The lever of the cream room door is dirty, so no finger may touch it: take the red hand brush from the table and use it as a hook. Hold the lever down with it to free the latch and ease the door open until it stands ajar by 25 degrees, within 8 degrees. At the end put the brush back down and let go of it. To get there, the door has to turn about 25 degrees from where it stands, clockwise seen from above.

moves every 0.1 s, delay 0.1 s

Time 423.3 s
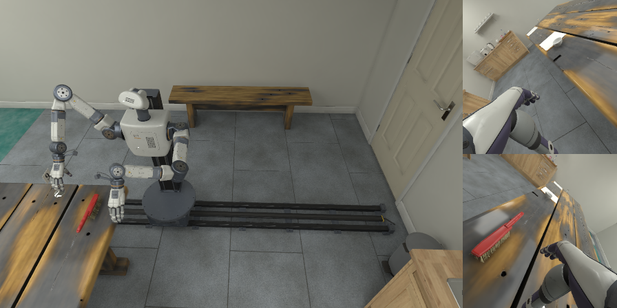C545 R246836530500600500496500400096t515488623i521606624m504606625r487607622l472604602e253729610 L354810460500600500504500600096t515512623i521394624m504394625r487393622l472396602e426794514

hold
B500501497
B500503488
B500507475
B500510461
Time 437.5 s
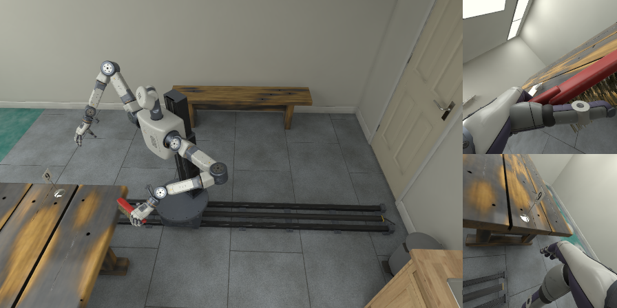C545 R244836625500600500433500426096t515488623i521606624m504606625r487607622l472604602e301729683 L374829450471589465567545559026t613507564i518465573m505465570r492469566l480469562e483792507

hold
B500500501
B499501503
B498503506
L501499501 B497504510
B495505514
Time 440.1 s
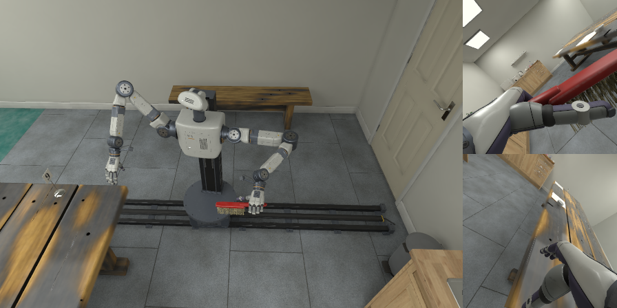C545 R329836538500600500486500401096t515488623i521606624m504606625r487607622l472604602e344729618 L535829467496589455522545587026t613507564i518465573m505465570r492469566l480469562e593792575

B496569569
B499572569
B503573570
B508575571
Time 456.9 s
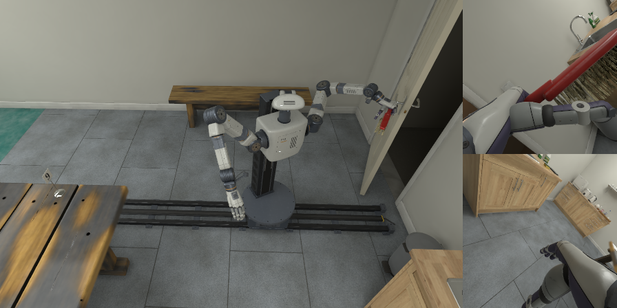C545 R501836481500600500538500408096t515488623i521606624m504606625r487607622l472604602e474729557 L753781610537589473435546561027t613507564i518465572m504464568r493467564l480469562e665778692

B471425412
B476424414
B482424415
B487422414
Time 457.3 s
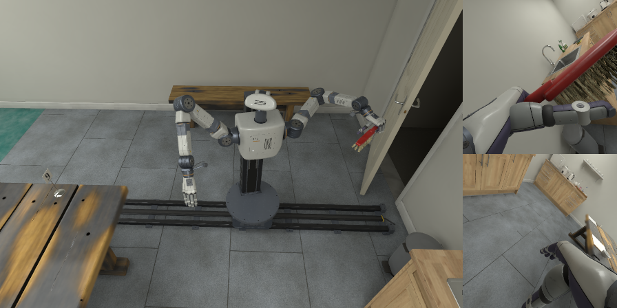C545 R438836504500600500514500401096t515488623i521606624m504606625r487607622l472604602e430729585 L713781567529589465453546575027t613507564i518465572m504464568r493467564l480469562e649778668

B492423415
B496424415
B500426415
B505428417
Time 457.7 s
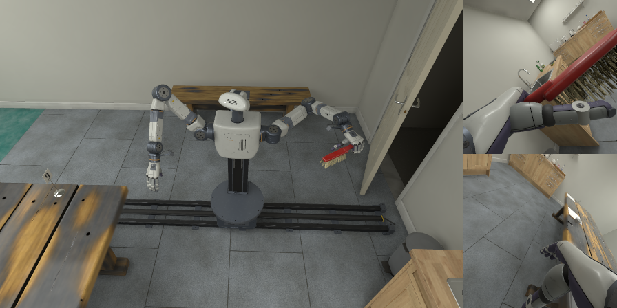C545 R382836533500600500489500401096t515488623i521606624m504606625r487607622l472604602e394729614 L664781526520589459472545585027t613507564i518465572m504464568r493467564l480469562e627778640

B510431418
B513436420
B516440421
B518444423
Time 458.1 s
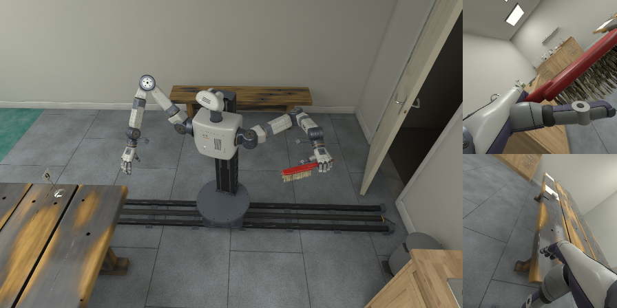C545 R338836566500600500466500406096t515488623i521606624m504606625r487607622l472604602e369729641 L610781492509589455493545589027t613507564i518465572m504464568r493467564l480469562e601778612

B520449425
B521454428
B522458430
B522463433
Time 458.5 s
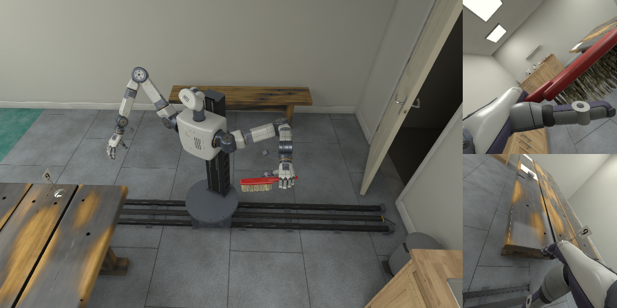C545 R307836599500600500446500416096t515488623i521606624m504606625r487607622l472604602e354729665 L557781467499589454513546588027t613507564i518465572m504464568r493467564l480469562e574778586

B521468436
B521471439
B520475442
B519479445
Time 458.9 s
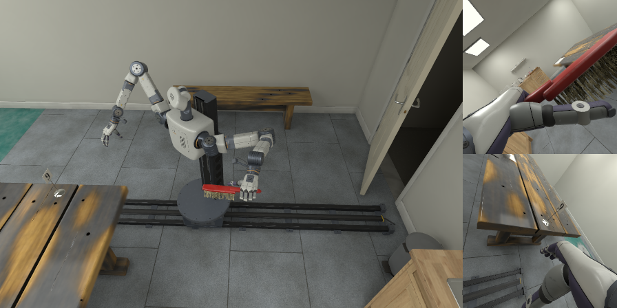C545 R290836627500600500431500427096t515488623i521606624m504606625r487607622l472604602e348729684 L511781451491589455529546584027t613507564i518465572m504464568r493467564l480469562e550778565

B517483448
B515485452
B514487456
B513489460
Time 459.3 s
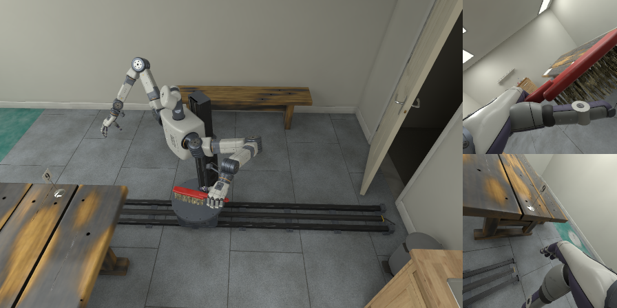C545 R283836650500600500421500439096t515488623i521606624m504606625r487607622l472604602e349729697 L474781442484589457542546579027t613507564i518465572m504464568r493467564l480469562e530778549

B511491463
B510493466
B508495470
B507496474
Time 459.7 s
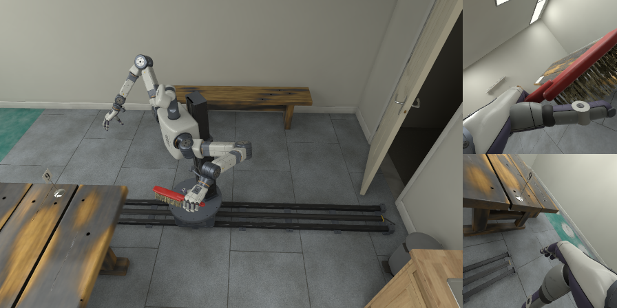C545 R281836666500600500415500448096t515488623i521606624m504606625r487607622l472604602e352729705 L448781438479589459550546574027t613507564i518465572m504464568r493467564l480469562e516778538

B505496479
B504497483
B503499487
B502499491
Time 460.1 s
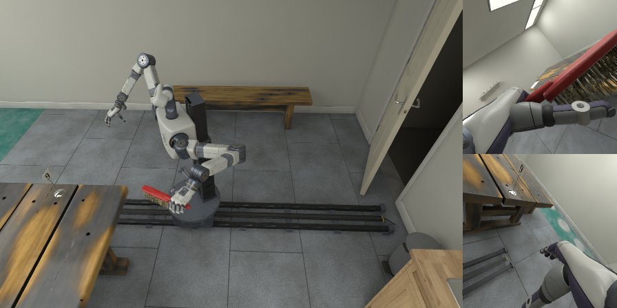C545 R282836675500600500412500453096t515488623i521606624m504606625r487607622l472604602e355729710 L434781437477589460555546570027t613507564i518465572m504464568r493467564l480469562e508778532

hold
hold
hold
hold
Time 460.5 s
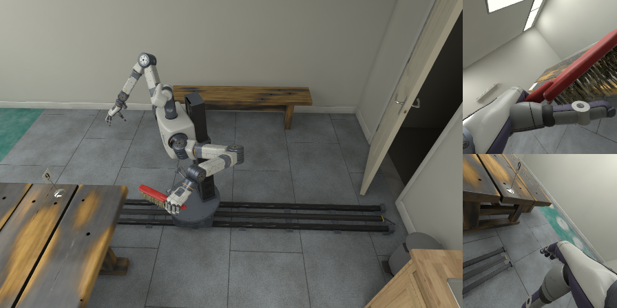C545 R282836677500600500411500455096t515488623i521606624m504606625r487607622l472604602e356729711 L431781437476589461556546569027t613507564i518465572m504464568r493467564l480469562e506778531

hold
hold
L497500502
L480508506501503501500
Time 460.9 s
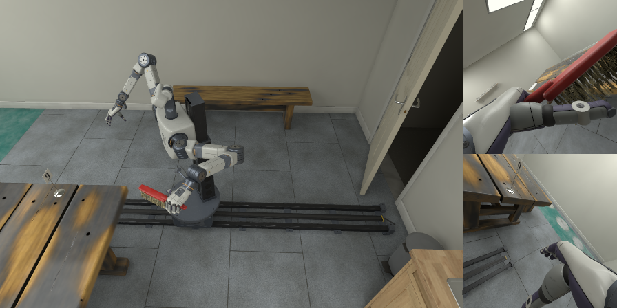C545 R282836677500600500411500455096t515488623i521606624m504606625r487607622l472604602e356729710 L431781436476589461556546569027t613507564i518465572m504464568r493467564l480469562e506778531

L462516511501506501500
L449522514500508502500
L447523515500508502500
L447522515501508502500
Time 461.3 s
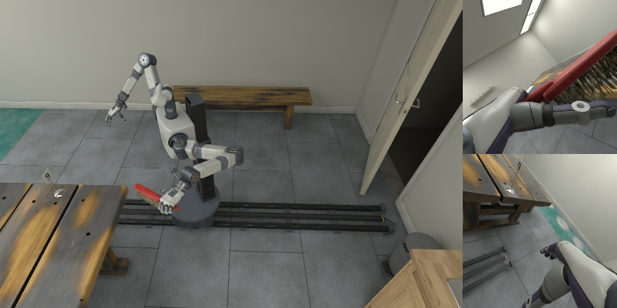C545 R282836677500600500411500455096t515488623i521606624m504606625r487607622l472604602e356729710 L419787440473589462560546566027t613507564i518465572m504464568r493467564l480469562e505778527

L447522515501508502500
L447522515501508502500
L447523515500508502500
L447522515500508502500
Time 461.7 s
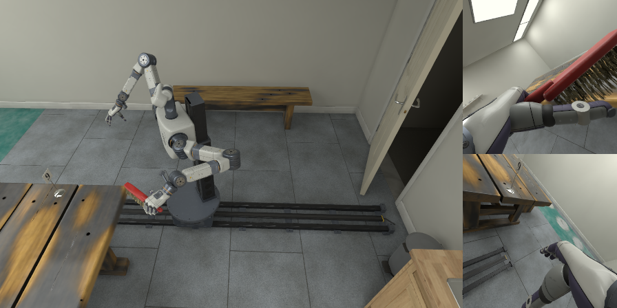C545 R282836677500600500411500455096t515488623i521606624m504606625r487607622l472604602e356729710 L398796445468588466566547559027t613507564i518465572m504464568r493467564l480469562e500776518

L447522515501508502500
L448522514501508502500e473517462
L447523515501508502500
L447522515500508502500
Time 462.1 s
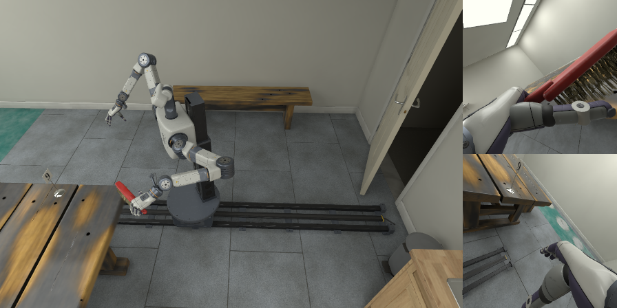C545 R282836677500600500411500455096t515488623i521606624m504606625r487607622l472604602e356729710 L377804451463588469571548552027t613507564i518465572m504464568r493467564l480469562e491779504

L447522515500508502500
L447522515501508502500
L447523515501508502500
L448523514501508502500
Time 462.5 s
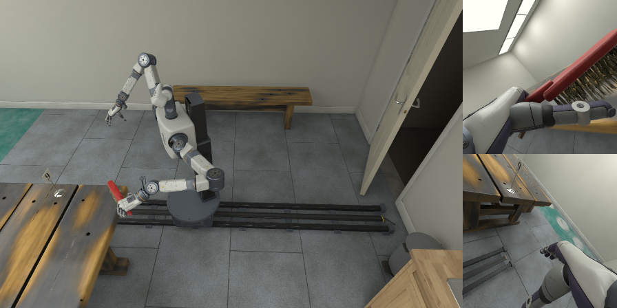C545 R282836677500600500411500455096t515488623i521606624m504606625r487607622l472604602e356729710 L356813456458587474575550544027t613507564i518465572m504464568r493467564l480469562e477787490

L448522515500508502500
L448522515500508502500
L448522515500508502500
L447522514501508502500
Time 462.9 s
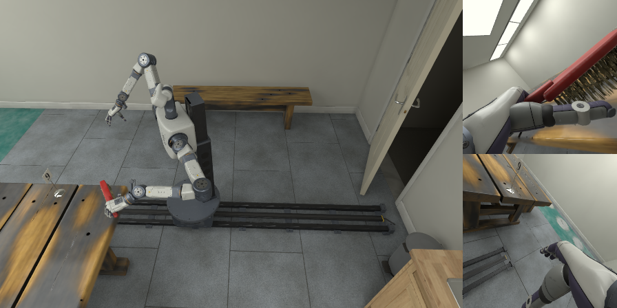C545 R282836677500600500411500455096t515488623i521606624m504606625r487607622l472604602e356729710 L336822462454586478578551535027t613507564i518465572m504464568r493467564l480469562e461794480

L447522514501508502500
L447522515501508502500
L448522515500508502500
L449522515500508502500e451517498
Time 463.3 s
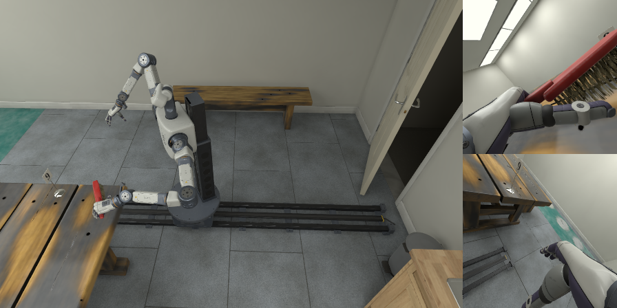C545 R282836677500600500411500455096t515488623i521606624m504606625r487607622l472604602e356729710 L315831467450585484581553527027t613507564i518465572m504464568r493467564l480469562e441803475

L448522514501508501500
L448521514501508502500
L449522514501508502500
L451528514500509502500
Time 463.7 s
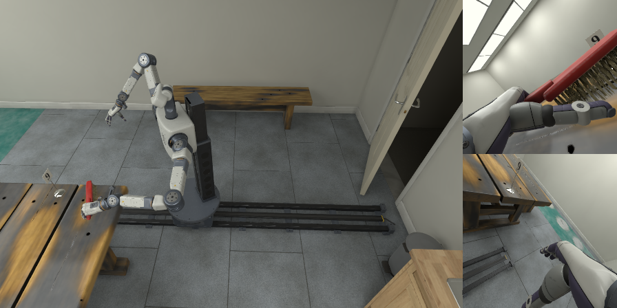C545 R282836677500600500411500455096t515488623i521606624m504606625r487607622l472604602e356729710 L294840473447584489582554518027t613507564i518465572m504464568r493467564l480469562e422809475

L455533512500510501500
L466541509501511501500
L477546506501511501500
L489546502501510501500
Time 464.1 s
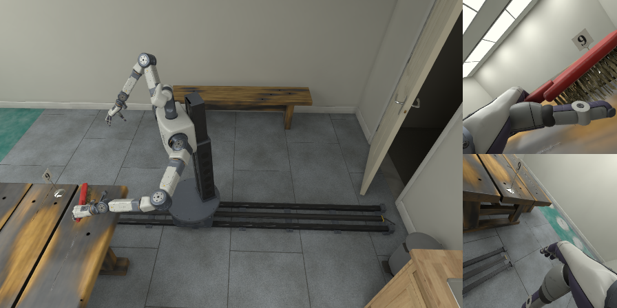C545 R282836677500600500411500455096t515488623i521606624m504606625r487607622l472604602e356729710 L276853478445583496583555506027t613507564i518465572m504464568r493467564l480469562e404812478

L496541499501509501500
L500533498501508500500
L501527499501507500500
L501520500500505500500
